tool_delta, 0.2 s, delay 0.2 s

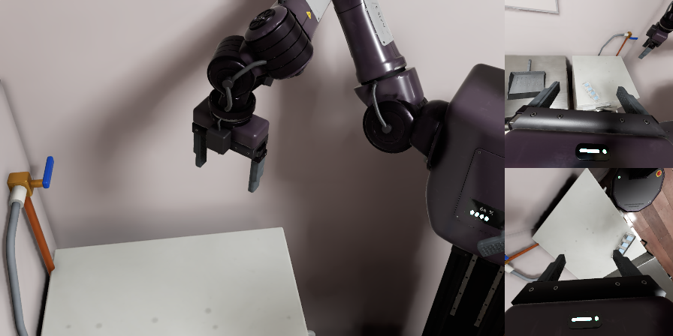R -41 633 711, -8 100 5, 86 10 -49, 92. L 269 511 377, -80 58 12, 8 -10 99, 110. Camera 1047, 0 66 75, 100 0 0

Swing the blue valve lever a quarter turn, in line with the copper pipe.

R498402537529501488459 L500500500
